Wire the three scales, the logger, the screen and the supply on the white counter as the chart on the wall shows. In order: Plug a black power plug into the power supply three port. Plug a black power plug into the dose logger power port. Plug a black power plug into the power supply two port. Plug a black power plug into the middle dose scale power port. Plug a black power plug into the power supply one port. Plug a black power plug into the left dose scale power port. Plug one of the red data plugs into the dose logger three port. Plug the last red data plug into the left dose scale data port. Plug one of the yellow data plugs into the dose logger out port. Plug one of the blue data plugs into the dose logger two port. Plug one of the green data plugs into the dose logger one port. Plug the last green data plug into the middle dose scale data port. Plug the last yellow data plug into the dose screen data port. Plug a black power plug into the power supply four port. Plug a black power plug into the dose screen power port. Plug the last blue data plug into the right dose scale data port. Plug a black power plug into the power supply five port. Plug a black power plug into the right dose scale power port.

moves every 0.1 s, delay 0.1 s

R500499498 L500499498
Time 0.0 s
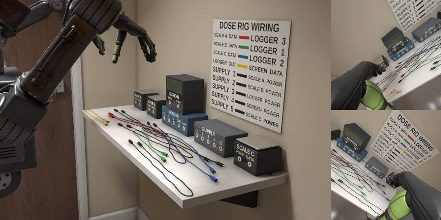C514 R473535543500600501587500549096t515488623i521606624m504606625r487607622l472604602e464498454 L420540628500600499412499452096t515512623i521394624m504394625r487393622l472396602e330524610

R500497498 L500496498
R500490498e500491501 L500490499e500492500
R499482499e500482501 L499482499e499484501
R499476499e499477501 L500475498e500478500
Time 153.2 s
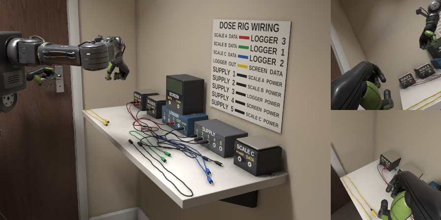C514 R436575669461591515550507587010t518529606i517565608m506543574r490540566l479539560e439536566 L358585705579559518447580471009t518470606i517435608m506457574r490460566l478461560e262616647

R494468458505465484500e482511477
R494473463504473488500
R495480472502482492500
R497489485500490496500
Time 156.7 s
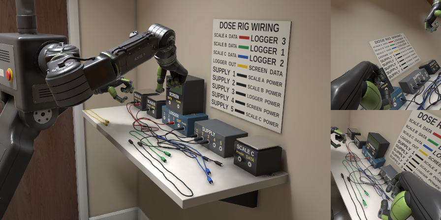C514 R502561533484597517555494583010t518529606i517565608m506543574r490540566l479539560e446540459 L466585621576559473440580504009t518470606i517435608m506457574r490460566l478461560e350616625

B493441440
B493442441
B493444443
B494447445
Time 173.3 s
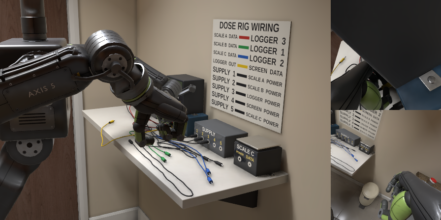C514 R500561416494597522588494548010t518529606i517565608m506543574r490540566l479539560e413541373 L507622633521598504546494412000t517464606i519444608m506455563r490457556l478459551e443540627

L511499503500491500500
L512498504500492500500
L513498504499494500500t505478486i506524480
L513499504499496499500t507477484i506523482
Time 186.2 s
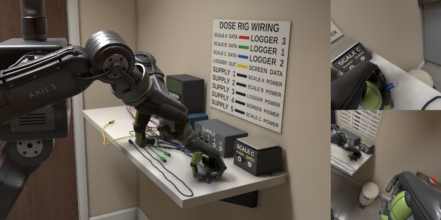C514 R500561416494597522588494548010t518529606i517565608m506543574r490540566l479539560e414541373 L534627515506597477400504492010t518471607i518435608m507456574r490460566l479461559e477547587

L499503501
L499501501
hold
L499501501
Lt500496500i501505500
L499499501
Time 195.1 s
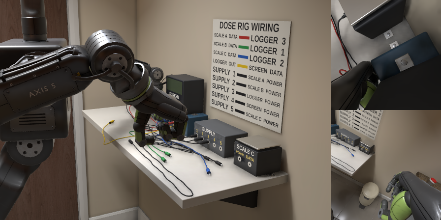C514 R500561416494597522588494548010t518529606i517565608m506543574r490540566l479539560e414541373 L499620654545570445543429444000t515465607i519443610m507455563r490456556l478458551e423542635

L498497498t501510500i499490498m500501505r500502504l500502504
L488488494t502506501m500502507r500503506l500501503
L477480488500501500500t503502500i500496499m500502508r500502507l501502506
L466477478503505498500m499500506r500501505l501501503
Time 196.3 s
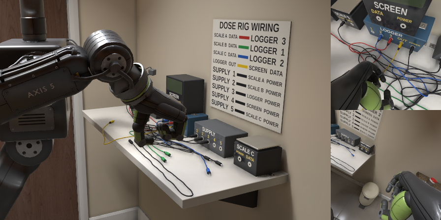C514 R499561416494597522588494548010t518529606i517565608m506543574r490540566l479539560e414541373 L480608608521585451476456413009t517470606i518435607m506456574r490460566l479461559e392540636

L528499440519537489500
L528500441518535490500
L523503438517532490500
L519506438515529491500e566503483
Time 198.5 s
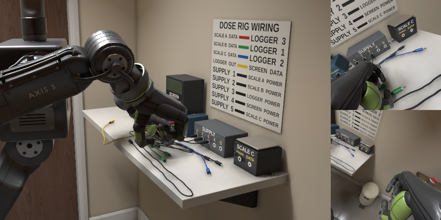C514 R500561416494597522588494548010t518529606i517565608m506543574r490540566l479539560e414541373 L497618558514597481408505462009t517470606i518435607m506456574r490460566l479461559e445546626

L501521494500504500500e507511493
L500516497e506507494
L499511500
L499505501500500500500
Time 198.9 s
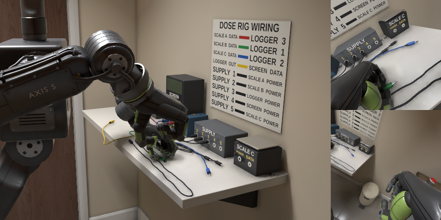C514 R500561416494597522588494548010t518529606i517565608m506543574r490540566l479539560e414541373 L498627555512597480406505467009t517470606i518435607m506456574r490460566l479461559e448550623

hold
L500503501t500501502
hold
Lt500497502i500505500
L500500502
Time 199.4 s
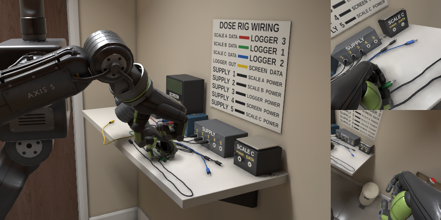C514 R499561416494597522588494548010t518529606i517565608m506543574r490540566l479539560e414541373 L498628555512597480406505467008t517469605i518435607m506456574r490460566l479461559e448551623

L500498502t500497502
Lt500497501i501505500
Li501505500
L500499501t500498500i501505500
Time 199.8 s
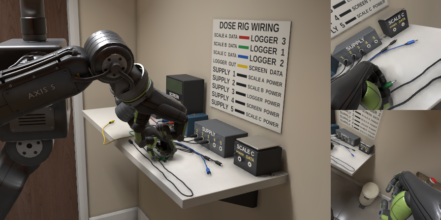C514 R500561416494597522588494548010t518529606i517565608m506543574r490540566l479539560e414541373 L498628555512597480406505467003t518467606i518440608m506457574r490460566l479461559e448551623

Lt500502500i500501500
Lt500497498i500504498m500500499r500500499
Lm500500498r500500498l500499499
hold
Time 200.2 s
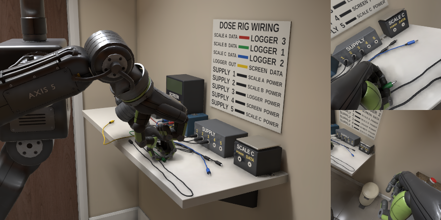C514 R500561416494597522588494548010t518529606i517565608m506543574r490540566l479539560e414541373 L498627555512597480406505467002t517466606i519443608m506457574r490460566l479461559e448551623

Lt501496498i501505498m500500498r500500498l500499498
Lt501495498
Lt500494498i501506497
Lt500493497i501507496m500500499r500500499l500500499
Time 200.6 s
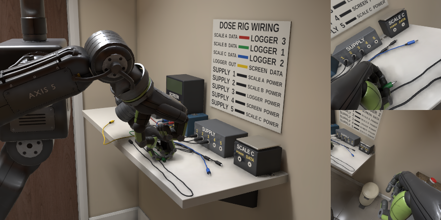C514 R500561416494597522588494548010t518529606i517565608m506543574r490540566l479539560e414541373 L498627555512597481406505467001t518466606i519444608m506456571r490460564l479460557e448551623

hold
Lt501492496i502508496m500500499r500499499
hold
Lt501490495i502509495m500500499r500499499l501500499
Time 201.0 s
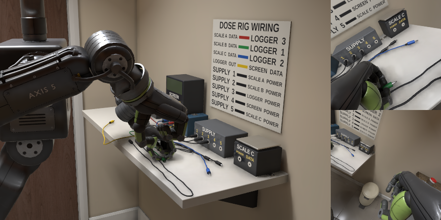C514 R500561416494597522588494548010t518529606i517565608m506543574r490540566l479539560e414541373 L498627555512597480406505467001t518466606i519444608m506456570r490459563l478460556e448551623

hold
Lt501489495i501510494m500500499r500500499
hold
Lm500500499
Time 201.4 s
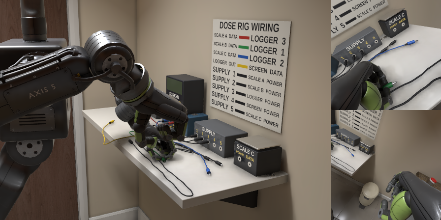C514 R500561416494597522588494548010t518529606i517565608m506543574r490540566l479539560e414541373 L498627555512597480406505467000t518465606i520444608m506456570r490459562l479460556e448551623

L499499501t500494497i500506496m500500501r500500501l500500501
L499498501t500501500i499497498m500500504r500501503l500500502
Lt500505500i498492499m500500505r500501505l500500503
Lt500506501i499491499m500500504r500501503l500500502
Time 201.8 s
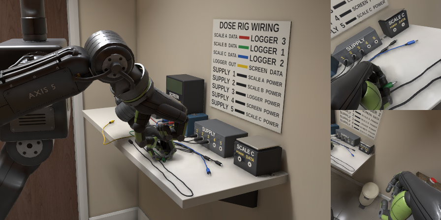C514 R500561416494597522588494548010t518529606i517565608m506543574r490540566l479539560e414541373 L498627555512597480406505467000t518465606i519443608m506457570r490459562l479460556e447550623

Li498493501r500500502l500500502
Lt500502500i499498501
Ll500501501
Li500501500
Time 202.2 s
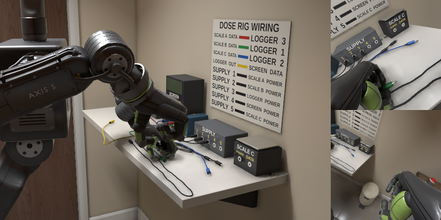C514 R500561416494597522588494548010t518529606i517565608m506543574r490540566l479539560e414541373 L498627555512597480406505467010t518471606i517435608m506457574r490460566l479461560e447550623

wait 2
L499500500499500499500t500495500i501505500
hold
L500499501i501505500
Li500505500
Lt500499500i500505500
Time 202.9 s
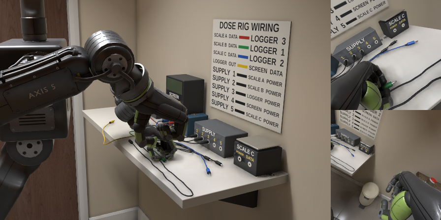C514 R500561416494597522588494548010t518529606i517565608m506543574r490540566l479539560e414541373 L498627555513597480406505467003t518466607i518440608m506457574r490460566l479461560e447551623

Lt500499500i501505500
Lt500497500i501506500
Lt501492495i502509494m500500499r500500499l500500499
Lt502482488i503516487m500500497r500500497l501500497
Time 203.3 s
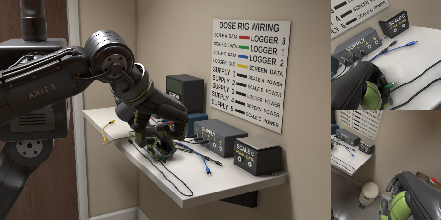C514 R500561416494597522588494548010t518529606i517565608m506543574r490540566l479539560e414541373 L498627555513597480406506467001t518466607i519444609m506457574r490460566l479461560e447551623

Lt503475481i505522480
Lt503475482i505522482m500500497r500500497
Lt503473481i505523482m500500497r500500497l501499497
Lm500500497
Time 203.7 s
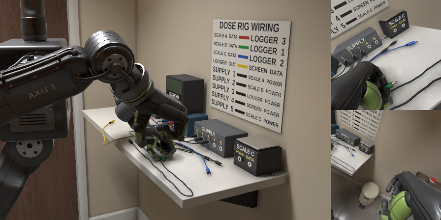C514 R500561416494597522588494548010t518529606i517565608m506543574r490540566l479539560e414541373 L498627555513597480406505467000t518466607i519445608m506457571r490460563l479461557e447551623

L499498501m500500497r500500497
L499487502t503473480i506525480m500500497r500500497l500500498
L498473504499498501500
L495466517497492502500m500500497r499499497l500500498e483478514
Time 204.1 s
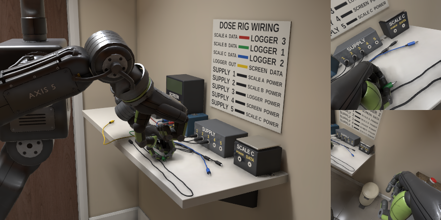C514 R500561416494597522588494548010t518529606i517565608m506543574r490540566l479539560e414541373 L498625555513597480406506467000t518465607i519445609m506456567r491460560l479460554e447550624

L491465533494486503500e466476522
L487472548491480504500e450481526
L485483556490477504500m500499498r500499499l500499499e442488524
L483492559489474505500e441495518
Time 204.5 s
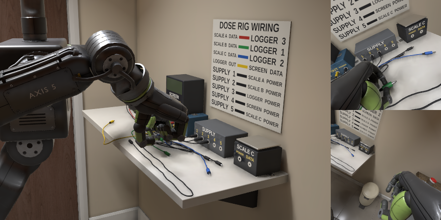C514 R500561416494597522588494548010t518529606i517565608m506543574r490540566l479539560e414541373 L495611568514596474414498449000t518464607i519444609m506456565r490459557l479460552e433541632

L482494559488472506500e442497512
L481497558487470506500i506526478m500499499r500499499l500499499
L480498557487469506500
L479500557487468507500
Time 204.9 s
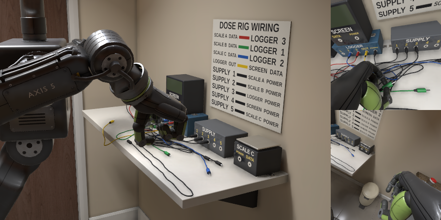C514 R499561416494597522588494548010t518529606i517565608m506543574r490540566l479539560e414541373 L487608592520591464443480420000t518464607i519444609m506455563r490458557l478459551e407539637

L479501557487468507500
L481502557487469506500
L484504557487470506500
L488506557488472506500
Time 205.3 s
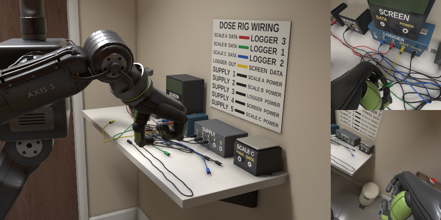C514 R499561416494597522588494548010t518529606i517565608m506543574r490540566l479539560e414541373 L478609617531585457488459410000t518464607i519444609m506455562r490458556l478458551e389540636

L491507557489474505500
L495510557491477505500
L500512555492480504500
L507514542494486503500
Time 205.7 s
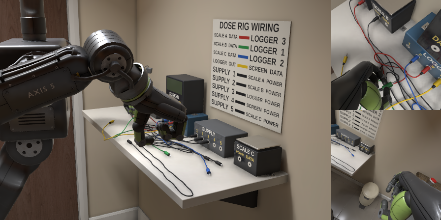C514 R499561416494597522588494548010t518529606i517565608m506543574r490540566l479539560e414541373 L473612641542580457526445421000t518464607i519444609m506455562r490458556l478458551e387540635

L512515527497492502500
L510510513
L504503504
hold
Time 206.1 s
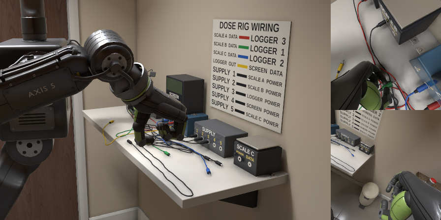C514 R500561416494597522588494548010t518529606i517565608m506543574r490540566l479539560e414541373 L477617655545579458538441429000t518464607i519444609m506455562r490458556l478458551e395540637

L499499499
hold
hold
hold
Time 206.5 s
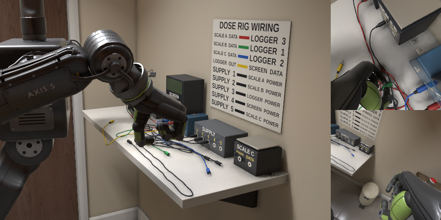C514 R499561416494597522588494548010t518529606i517565608m506543574r490540566l479539560e414541373 L477618655545579459538441429000t518464607i519444609m506455562r490458556l478458551e395540637

L501500499
hold
hold
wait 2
L508499504500500499500
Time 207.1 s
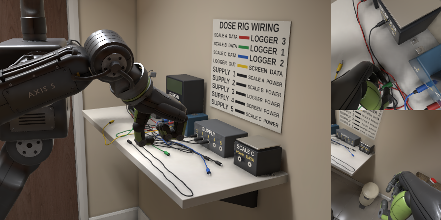C514 R499561416494597522588494548010t518529606i517565608m506543574r490540566l479539560e414541373 L477618655545579459538441429000t518464607i519444609m506455562r490458556l478458551e396540637

L516500508501500499500
L519501510501500499500
L519501510501500499500
L517503509
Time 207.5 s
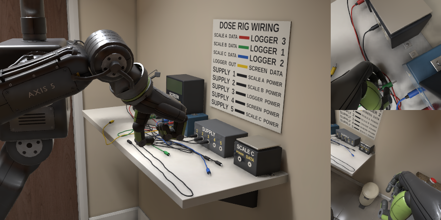C514 R499561416494597522588494548010t518529606i517565608m506543574r490540566l479539560e414541373 L484618658546579460537441428000t518464607i519444609m506455562r490458556l478458551e401541637

L513505507
L509504505
L506502503500500499500
L506500503
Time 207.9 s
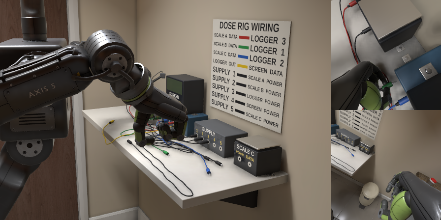C514 R500561416494597522588494548010t518529606i517565608m506543574r490540566l479539560e414541373 L489620661547579460537441428000t518464607i519444609m506455562r490458556l478458551e408542637

L505500503
L503499501
L501499500
hold
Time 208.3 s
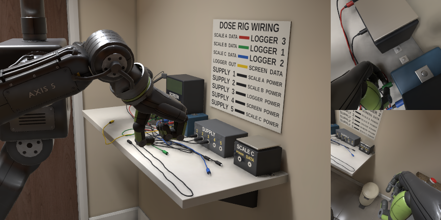C514 R500561416494597522588494548010t518529606i517565608m506543574r490540566l479539560e414541373 L491621662547579460537441428000t518464607i519444609m506455562r490458556l478458551e410542637

hold
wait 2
L500498500
hold
hold
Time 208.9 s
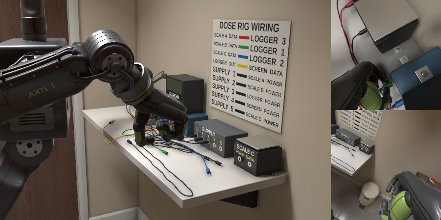C514 R499561416494597522588494548010t518529606i517565608m506543574r490540566l479539560e414541373 L491620662547578460537441428000t518464607i519444609m506455562r490458556l478458551e410542637

hold
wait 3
L504498501500497502500
L507497502499495503500
L509497503498494504500
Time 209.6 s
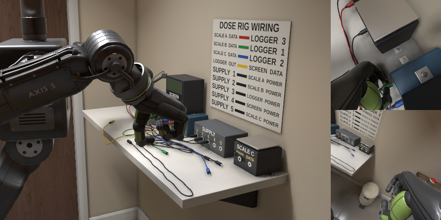C514 R499561416494597522588494548010t518529606i517565608m506543574r490540566l479539560e414541373 L491620663547579460539441429000t518464607i519444609m506455562r490458556l478458551e411542637

L511497504498493504500
L512497504498493503500
L513496504498494502500
L512496504499497501500
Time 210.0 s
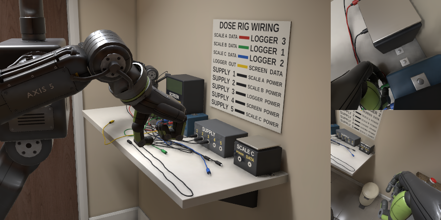C514 R499561416495597522588494548010t518529606i517565608m506543574r490540566l479539560e414541373 L493620663545581462549442435000t514463606i518444610m506455562r490458556l478458551e418542636

L511497504
L508497502502504497500
L504498501503507494500
L504498501502506495500
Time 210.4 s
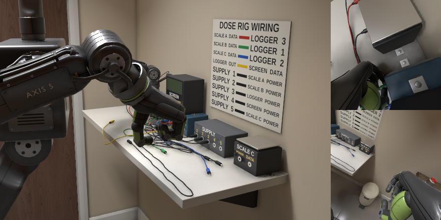C514 R499561416495597522588494548010t518529606i517565608m506543574r490540566l479539560e414541373 L493620664545581462550442436000t512463606i518443610m506455562r490458556l478458551e419543636

hold
hold
L506497501
L507497502
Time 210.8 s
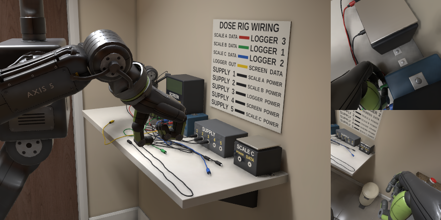C514 R499561416495597522588494548010t518529606i517565608m506543574r490540566l479539560e414541373 L493620664546580462545442432000t513463606i519444610m506455562r490458556l478458551e416543636

L508496503
L509495504
L510494505
L511494505
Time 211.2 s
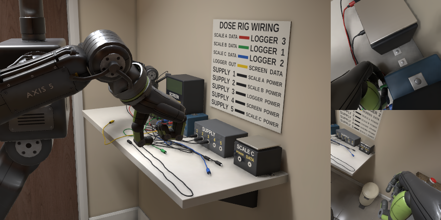C514 R499561416495597522588494548010t518529606i517565608m506543574r490540566l479539560e414541373 L494620664546580461545442432000t513463606i518444610m506455562r490458556l478458551e417543636

L511495505t509474481i507528476r499499500
L510496505
L508497503
L505496502
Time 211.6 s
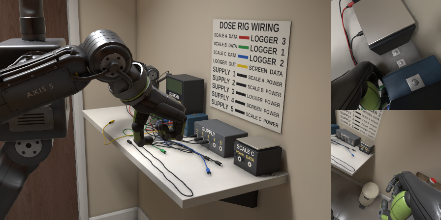C514 R499561416495597522588494548010t518529606i517565608m506543574r490540566l479539560e414541373 L495620664546580461545442432000t513463606i518443610m506455562r490457556l478458551e418543636

L502496500
L502497500
hold
hold
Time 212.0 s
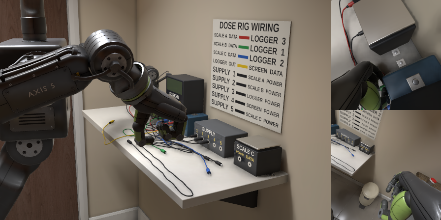C514 R499561416494597522588494548010t518529606i517565608m506543574r490540566l479539560e414541373 L495620664546580462545441432000t513463607i518443610m506455562r489457556l478458551e417543636

L501498499i507527477
L499499499t507481487i505521483m500501503r500500502l500501501
L499499499t504496496i501506493m500501506r500501504l501501503
Lt503506501i499493497m500503509r501503507l501502507
Lt503509502i499491498m500501505r500502507l501501505
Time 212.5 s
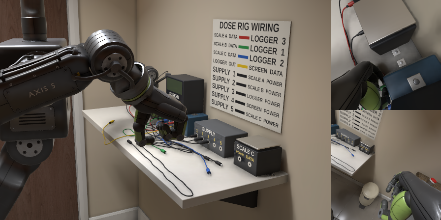C514 R500561416494597522588494548010t518529606i517565608m506543574r490540566l479539560e414541373 L494620664547580462544441432000t515463606i518443610m506456565r490458558l478459552e416543636

L497496499t503509503i499491499r500501505l500501503
L489489495t501505500i499493500m500500502r500500502l500500502
L480482490t500500499m500500504r500500502
L469479481502504500500t499499498i500501500l500500502
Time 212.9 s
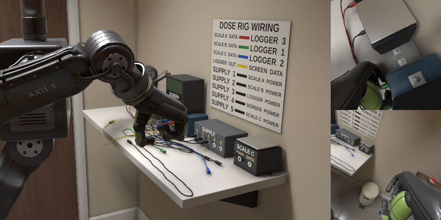C514 R500561416494597522588494548010t518529606i517565608m506543574r490540566l479539560e414541373 L493618663547580462544441432011t518472608i517434607m506457571r490460564l478461557e414542637

L463480470505510499500m500499502
L471484457508518497500
L486488448511524496500i500502500l501500501
L499492443513529496500
